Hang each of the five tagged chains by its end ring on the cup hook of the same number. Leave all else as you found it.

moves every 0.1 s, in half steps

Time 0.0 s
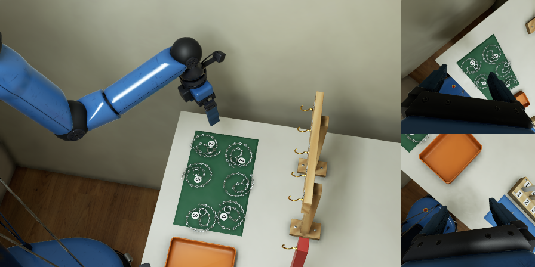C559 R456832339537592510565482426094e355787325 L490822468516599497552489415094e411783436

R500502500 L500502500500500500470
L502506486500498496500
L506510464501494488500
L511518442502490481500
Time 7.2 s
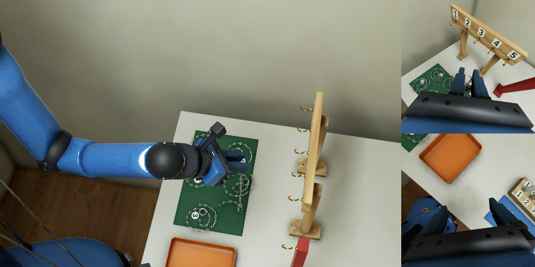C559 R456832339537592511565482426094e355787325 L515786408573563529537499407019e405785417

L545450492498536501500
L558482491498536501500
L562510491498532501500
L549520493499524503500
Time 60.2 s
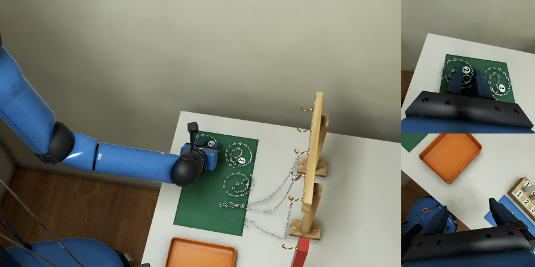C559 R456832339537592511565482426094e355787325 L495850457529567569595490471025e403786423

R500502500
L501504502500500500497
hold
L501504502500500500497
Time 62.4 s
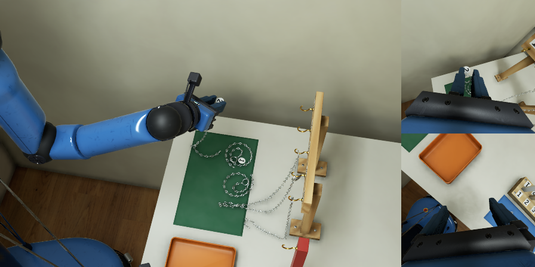C559 R456832339537592511565482426094e355787325 L500794454551560562578500437019e395787423

L511400495505518496500
L511398495505518496500
L513398494505518496500
L518402492505518496500
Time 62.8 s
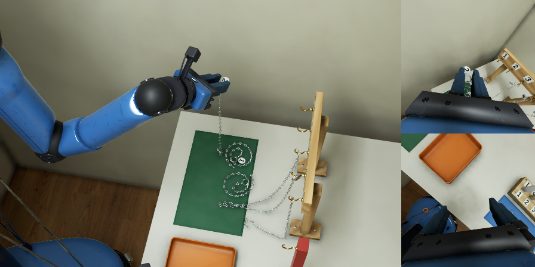C559 R456832339537592510565482426094e355787325 L502771453561556556568500426019e402786423

L539414484506522493500
L562430476506526493500
L580464468506528493500
L590502461505526491500
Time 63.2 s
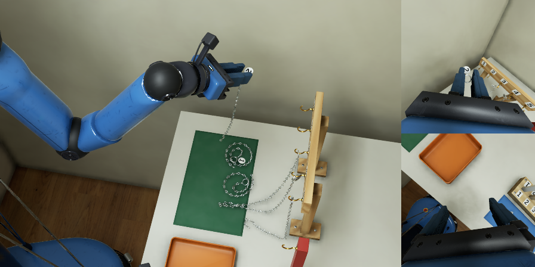C559 R456832339537592510565482426094e355787325 L518756447575550544551500414019e415783423

L586534462505522491500
L577556467503516492500
L562576471503508492500
L549586477503504492500
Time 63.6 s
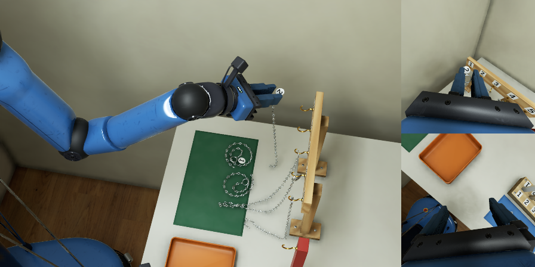C559 R456832339537592510565482426094e355787325 L534769440581545538542501409019e417782422

L540588482502502495500
L536584483502500495500
L525564486
L514540491
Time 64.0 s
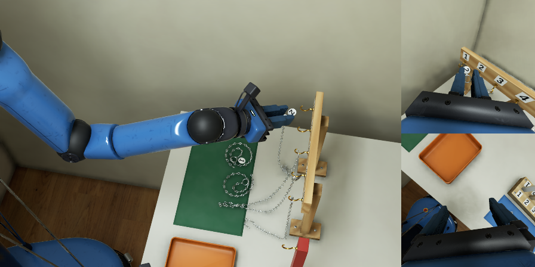C559 R457832339537592510565482426094e355787325 L541783437582542538542501409019e416782421

L506524495
L503514497499500498500
hold
L500504500
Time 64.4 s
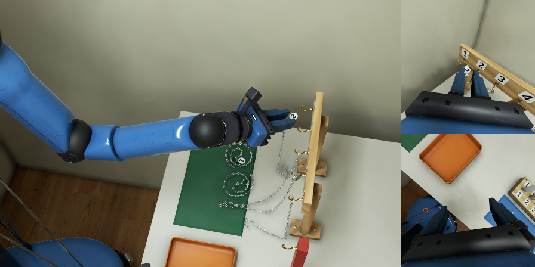C559 R456832339537592510565482426094e355787325 L542786437583541538542500409019e416782421

hold
hold
hold
hold
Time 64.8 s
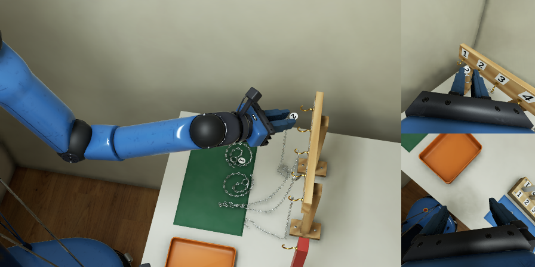C559 R457832339537592510565482426094e355787325 L542787437583541538542500409019e416782421

hold
hold
hold
hold
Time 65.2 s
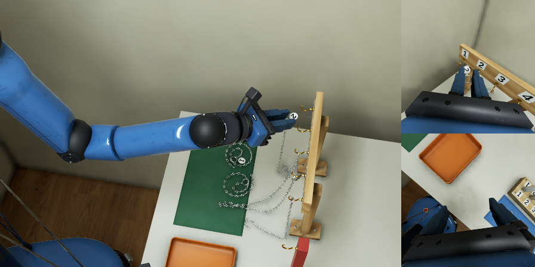C559 R456832339537592510565482426094e355787325 L542787437583541538542500409019e416782421

hold
hold
L516504497
L530506493
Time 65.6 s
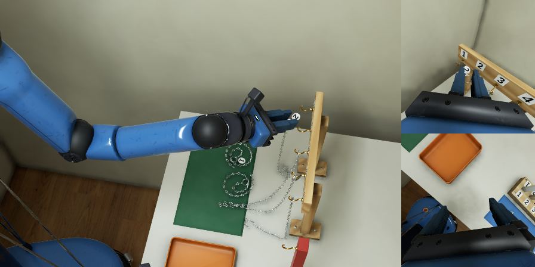C559 R456832339537592510565482426094e355787325 L544787436583541538542500409019e417782421

L532506492502500499500
L528508494
L518512496
L505516497
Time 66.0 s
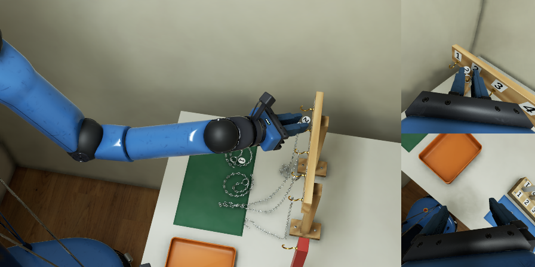C559 R457832339537592511565482426094e355787325 L550789435583541539542501409019e422780420

L500518500
L498518501
L498516501
L500512500500500500507
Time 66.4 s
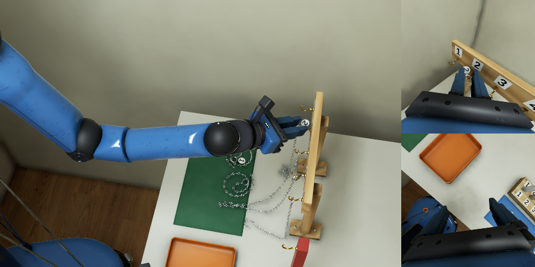C559 R456832339537592510565482426094e355787325 L549792435583541539542500409019e422780420

hold
L500502500
hold
hold
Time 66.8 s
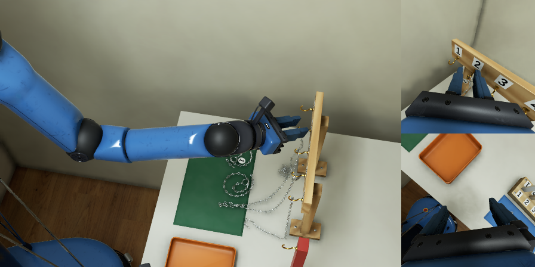C559 R456832339537592510565482426094e355787325 L549793435583541539542500409026e422780420

hold
hold
hold
hold
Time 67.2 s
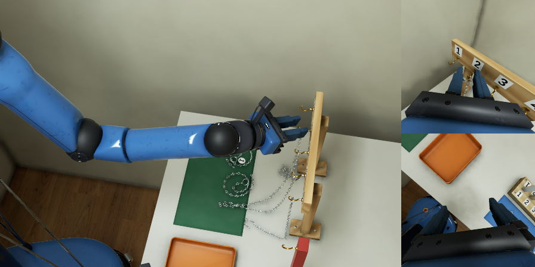C559 R456832339537592510565482426094e355787325 L549793435583541539542500409026e422780420

hold
hold
hold
hold
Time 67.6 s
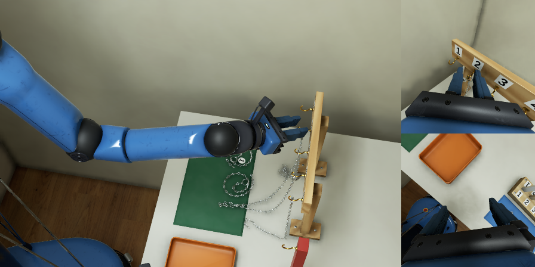C559 R456832339537592510565482426094e355787325 L549793435583541539542500409026e422780420

hold
hold
hold
hold
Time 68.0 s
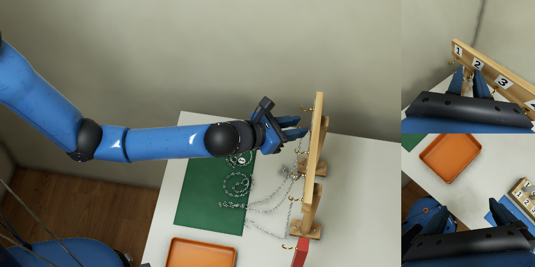C559 R456832339537592510565482426094e355787325 L549793435583541539542500409026e422780420

hold
hold
hold
hold
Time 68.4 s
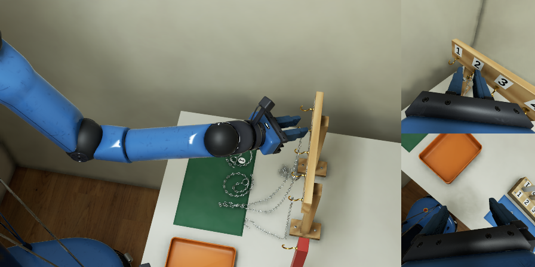C559 R456832339537592510565482426094e355787325 L549793435583541539542500409026e422780420

hold
hold
hold
hold
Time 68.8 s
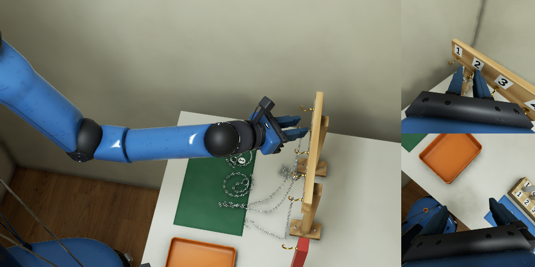C559 R456832339537592510565482426094e355787325 L549793435583541539542500409026e422780420

hold
hold
hold
hold
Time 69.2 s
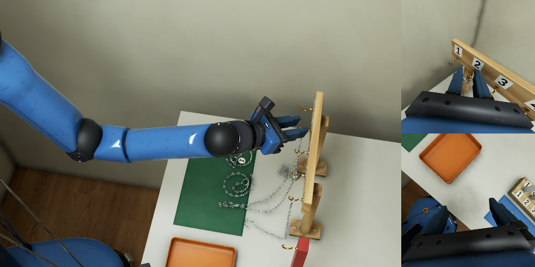C559 R456832339537592510565482426094e355787325 L549793435583541539542500409026e422780420

hold
hold
hold
hold
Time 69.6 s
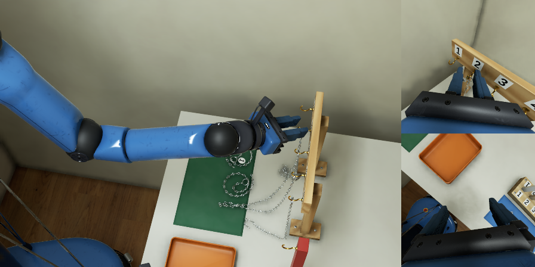C559 R456832339537592510565482426094e355787325 L549793435583541539542500409026e422780420

hold
hold
hold
hold
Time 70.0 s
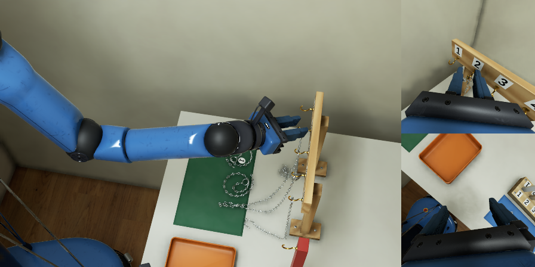C559 R456832339537592510565482426094e355787325 L549793435583541539542500409026e422780420

hold
hold
hold
hold
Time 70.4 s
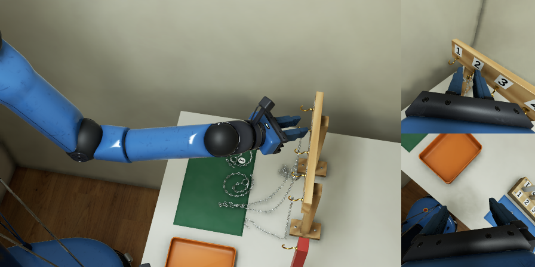C559 R456832339537592510565482426094e355787325 L549793435583541539542500409026e422780420

hold
hold
hold
hold
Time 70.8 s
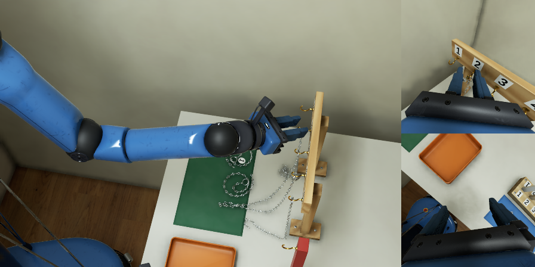C559 R456832339537592510565482426094e355787325 L549793435583541539542500409026e422780420

hold
hold
hold
hold
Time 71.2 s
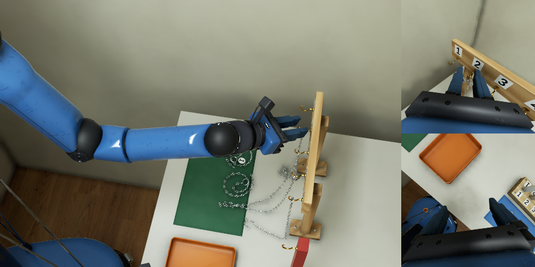C559 R456832339537592510565482426094e355787325 L549793435583541539542500409026e422780420

hold
hold
hold
hold
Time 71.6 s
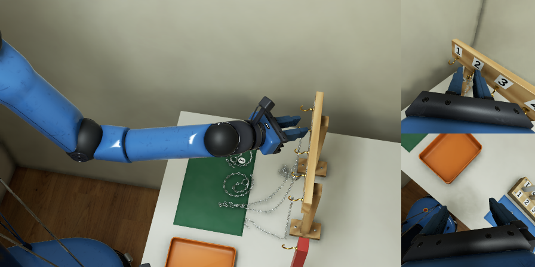C559 R456832339537592510565482426094e355787325 L549793435583541539542500409026e422780420

hold
hold
hold
hold
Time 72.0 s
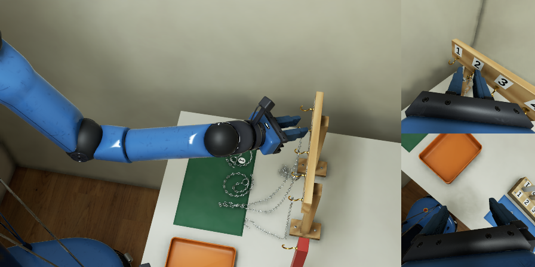C559 R456832339537592510565482426094e355787325 L549793435583541539542500409026e422780420

hold
hold
hold
hold
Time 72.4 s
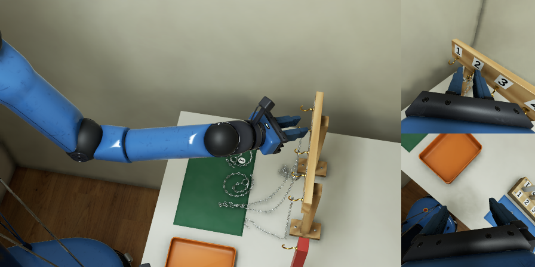C559 R456832339537592510565482426094e355787325 L549793435583541539542500409026e422780420

hold
hold
hold
hold
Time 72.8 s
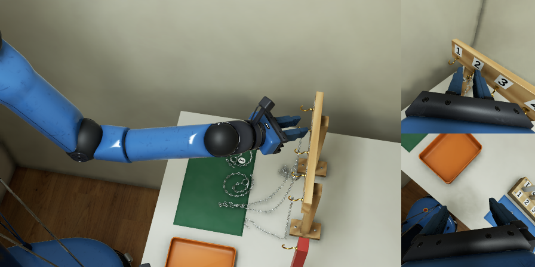C559 R456832339537592510565482426094e355787325 L549793435583541539542500409026e422780420

hold
hold
hold
hold
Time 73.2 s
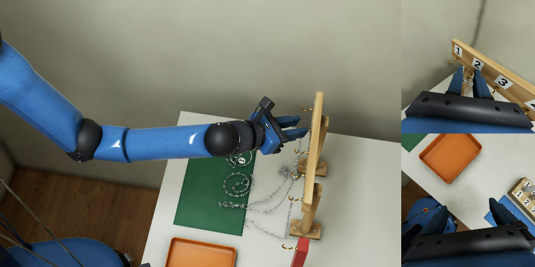C559 R456832339537592510565482426094e355787325 L549793435583541539542500409026e422780420

hold
hold
hold
hold
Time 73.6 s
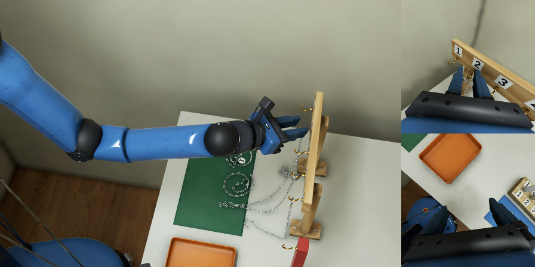C559 R456832339537592510565482426094e355787325 L549793435583541539542500409026e422780420

hold
L481498498
L463494497
L456498496500502500500
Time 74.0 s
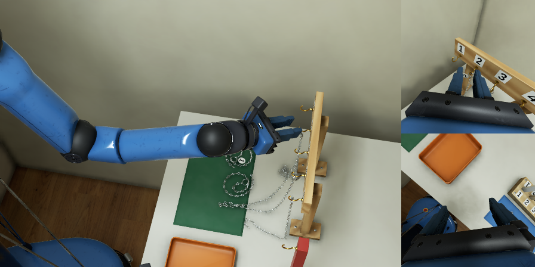C559 R457832339537592511565482426094e355787325 L546792435583541538542500409026e418781421

L459502497498504501538
L468510502499506503500
L477516506496508502500
L485520505480500496500
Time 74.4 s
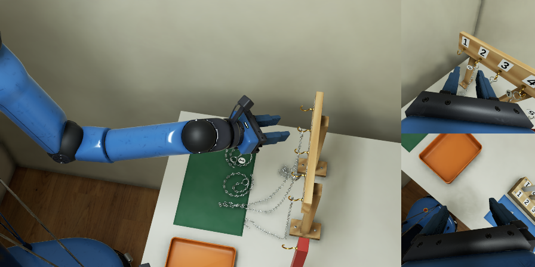C559 R456832339537592511565482426094e355787325 L538794435584542533538497407046e410784422

L489520505464490488500
L489522505446482483500
L489520505433476480500
L487520506427472481500
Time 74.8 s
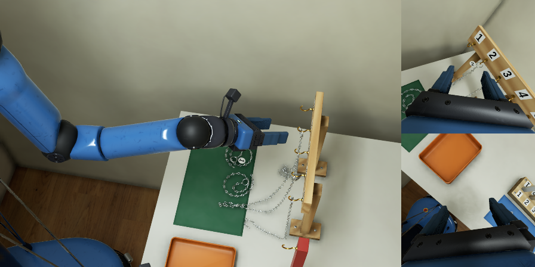C559 R456832339537592511565482426094e355787325 L535798436586544527547453425064e406785423

L487520506425470482500
L489520505425470482500
L489520505426470483500
L489522505425468486500
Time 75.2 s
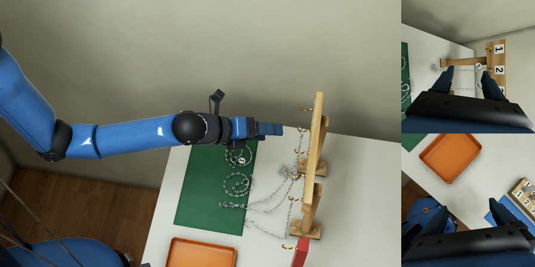C559 R456832339537592511565482426094e355787325 L533803437586546521550417477064e403786424

L489520505423468485500
L489520505423468487500
L488520503422466490500
L489520505422466490500
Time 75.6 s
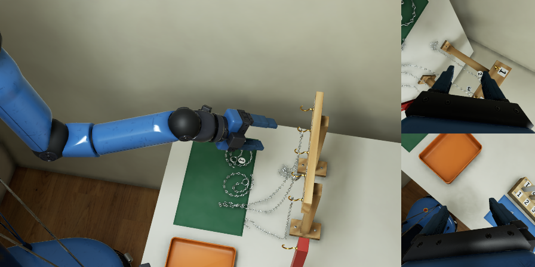C559 R456832339537592511565482426094e355787325 L531806438586548515541415533064e400786425

L489520505423466491500
L489520505421464492500
L489522505421462495500
L489522505421464497500
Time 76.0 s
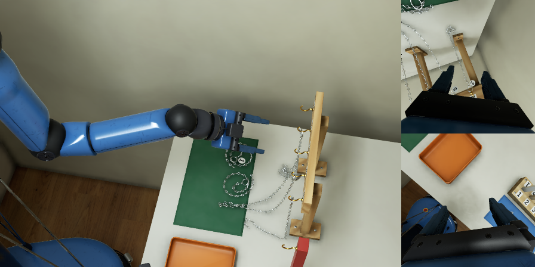C559 R456832339537592511565482426094e355787325 L528811439586550509516457589064e398786425

L489520505421464497500
L489520505420462498500
L489520505420460499500
L489520505421460501500
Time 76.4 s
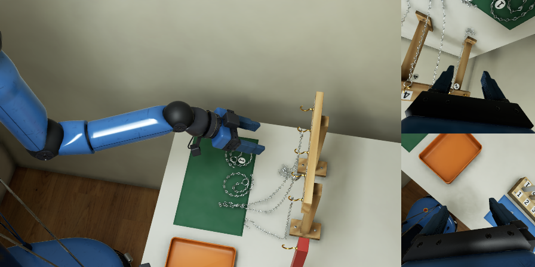C559 R456832339537592511565482426094e355787325 L526815440585552502487517598064e397787426

L488520503422462503500
L489520505423462505500
L489522505423460505500
L489522505424458507500
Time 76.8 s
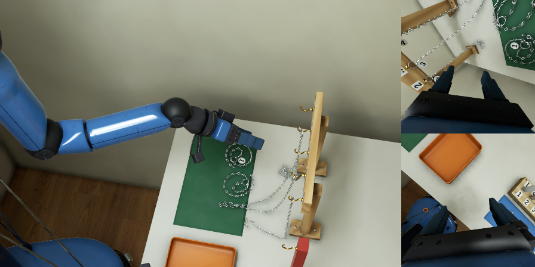C559 R456832339537592511565482426094e355787325 L523820441584554496460567563064e396787426

L488518503431462508500
L492512502458478504500
hold
L500502500
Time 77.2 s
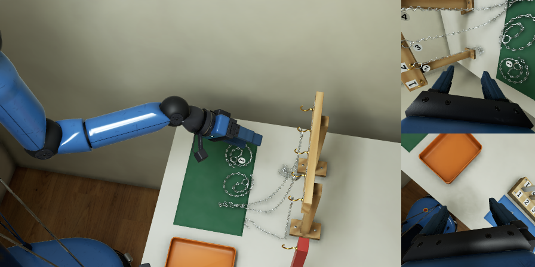C559 R456832339537592510565482426094e355787325 L522822442583555493451579537064e395787426

L500500500500500500500
hold
hold
L496510502469482505500
L491518504436464510500
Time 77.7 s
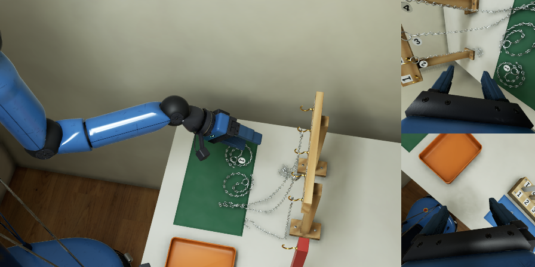C559 R456832339537592511565482426094e355787325 L522822442583556493448581526064e396787426

L489520505426460512500
L489520505428460511500
L489520505429458513500
L487522506430458515500
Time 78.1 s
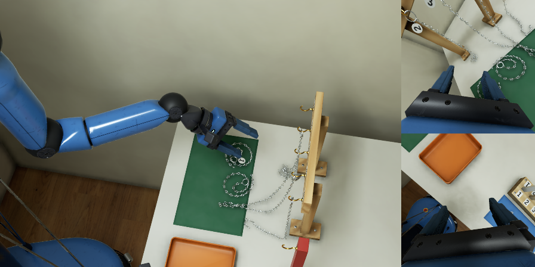C559 R456832339537592510565482426094e355787325 L519827443581557486443569456064e396787427

L489520505431458517500
L488520503431460519500
L489520505433458518500
L489520505436460519500
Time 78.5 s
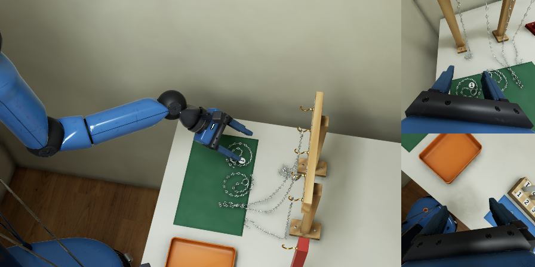C559 R456832339537592511565482426094e355787325 L516832444578559481458527413064e396787428

L489520505447468518500
L489520505460476514500
L488520503478490510500
L489518505494504505500
